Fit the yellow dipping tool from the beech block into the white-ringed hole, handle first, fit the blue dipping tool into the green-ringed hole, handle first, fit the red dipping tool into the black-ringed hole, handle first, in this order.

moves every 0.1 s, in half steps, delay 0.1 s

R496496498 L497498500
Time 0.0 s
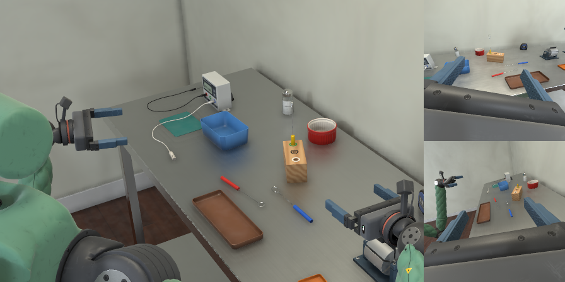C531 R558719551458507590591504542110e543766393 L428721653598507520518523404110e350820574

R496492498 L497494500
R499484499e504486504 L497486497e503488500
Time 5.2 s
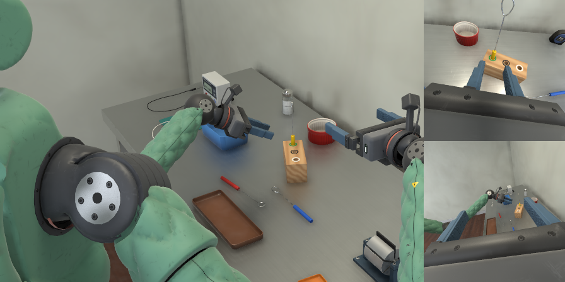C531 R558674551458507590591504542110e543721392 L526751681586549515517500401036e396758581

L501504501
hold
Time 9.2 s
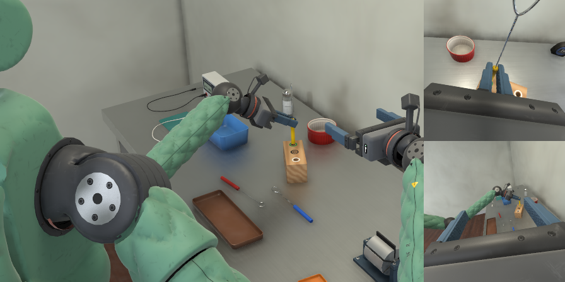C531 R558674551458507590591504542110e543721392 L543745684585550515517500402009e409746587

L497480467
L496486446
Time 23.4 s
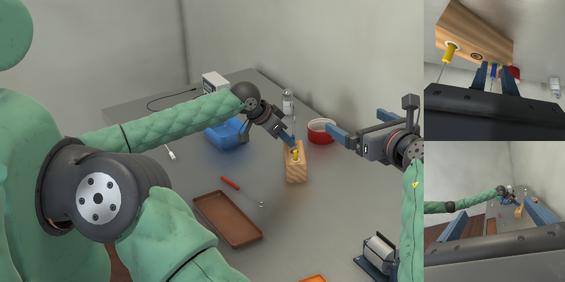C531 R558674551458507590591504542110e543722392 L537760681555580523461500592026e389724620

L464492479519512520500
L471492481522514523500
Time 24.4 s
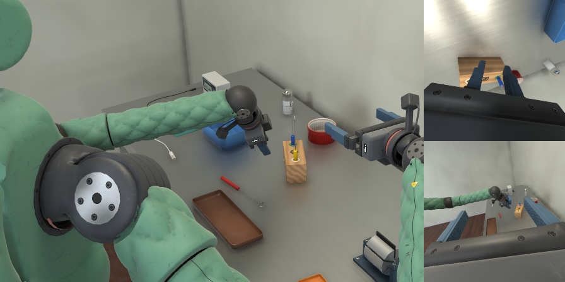C531 R558674551458507590591504542110e543722392 L520757672528587541498458591035e379717629

L472496477513518529500
L472496477513520529500
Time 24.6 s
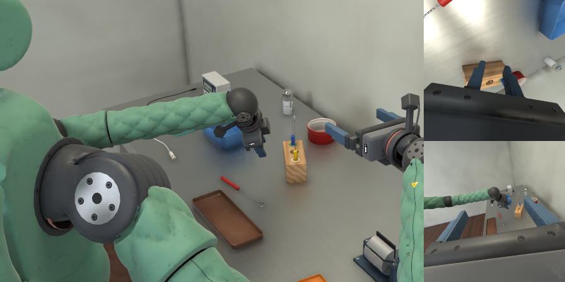C531 R558674551458507590591504542110e543722392 L518757669523587545508453588035e379714630

L474498475513518529500
L474496478512516530500
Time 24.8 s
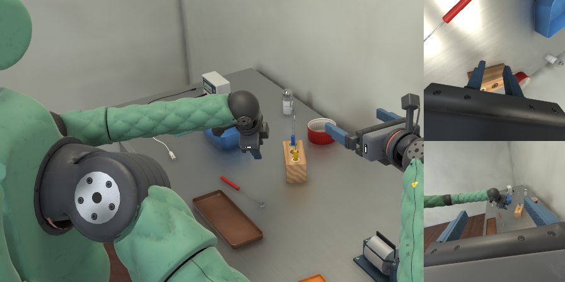C531 R558674551458507590591504542110e542722392 L515757667517586548520450584035e379711632

L475496477513518531500
L477500478512516530500
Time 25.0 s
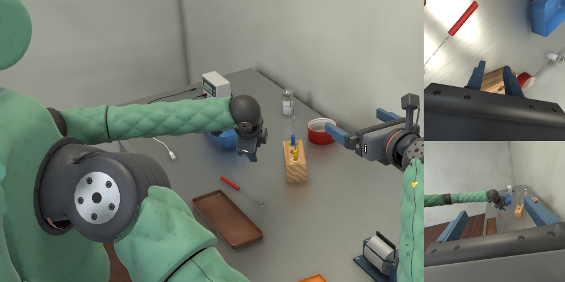C531 R558674551458507590591504542110e542722392 L512757664510585551531448580035e379708633

L477500478510514531500
L477500478509514533500
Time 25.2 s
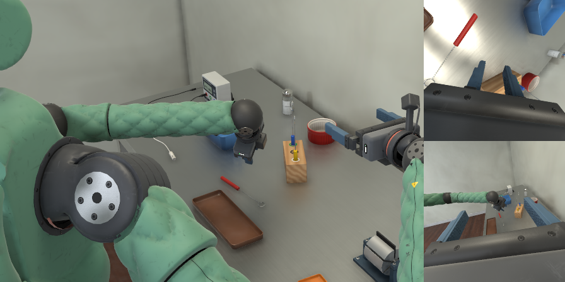C531 R558674551458507590591504542110e542722392 L510757662504583555542448575035e380706633

L478504477509514533500
L479504478509512533500
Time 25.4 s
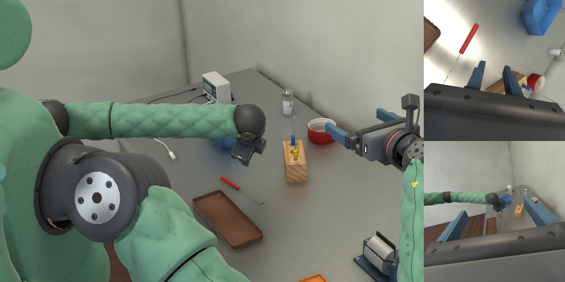C531 R558674551458507590591504542110e542722392 L507758660497581558552451570035e382704634

L479506481508510534500
L478508482506508536500e545478493
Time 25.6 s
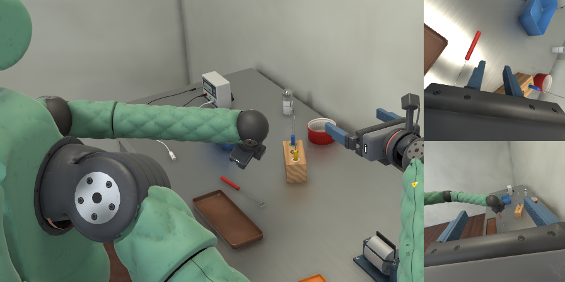C531 R558674551458507590591504542110e543722392 L505759658491578562561456566035e384702634

L481508485503508535500
L482508487502508537500
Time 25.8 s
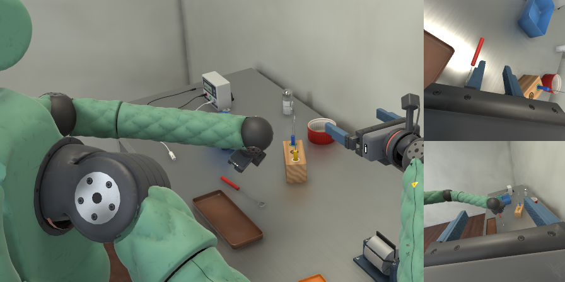C531 R558674551458507590591504542110e543722392 L503760656482575564569463562035e388699633

L482512490500506535500
L483514491499504537500
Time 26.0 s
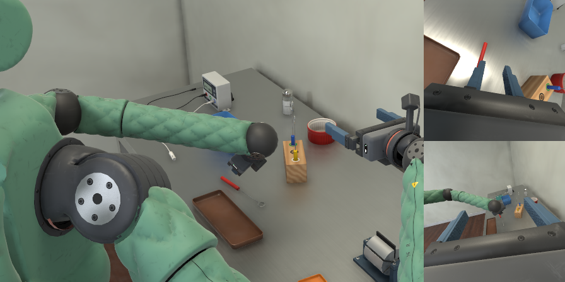C531 R558674551458507590591504542110e543722393 L501761655474571566575472560035e391697633

L485516495496504537500
L486516497493504537500
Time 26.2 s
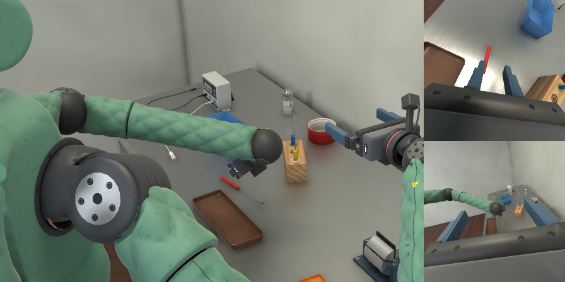C531 R558674551458507590591504542110e543722393 L500763654466567566579482558035e395697631

L489510500496502528500
L494502500498500513500
